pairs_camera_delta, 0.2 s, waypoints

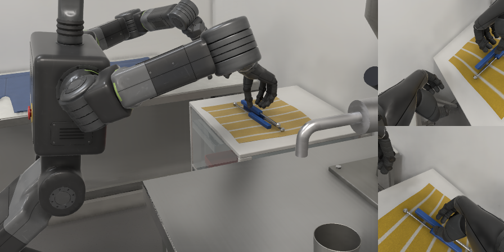R 191 -69 1335, -3 86 50, 86 -23 45, 14, tips 15 31 125, 21 60 126, 4 59 126, -12 56 121, -27 56 109. L 94 -164 1481, 3 91 41, -97 12 -21, 40, tips 15 -20 124, 21 -74 126, 4 -74 125, -12 -75 122, -28 -77 109. Base. Camera 749, -3 -91 -41

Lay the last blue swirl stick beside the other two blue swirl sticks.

R: position x=-9 y=-2 z=-27 rotation rx=-0.9 ry=+0.8 rz=-0.4 grip=+12 thumb thumb_x=+0 thumb_y=-7 thumb_z=-1 index index_x=+0 index_y=+8 index_z=-1 middle middle_x=+0 middle_y=+9 middle_z=-1 ring ring_x=+0 ring_y=+11 ring_z=+0 little little_x=+0 little_y=+11 little_z=+0 | L: position x=-1 y=+16 z=-19 thumb thumb_x=+0 thumb_y=+0 thumb_z=+0 index index_x=+0 index_y=+0 index_z=-1 middle middle_x=+0 middle_y=+0 middle_z=+0 ring ring_x=+0 ring_y=+0 ring_z=+0 little little_x=+0 little_y=+0 little_z=+0 | base forward=+0 left=+0 turn_left=+0.0
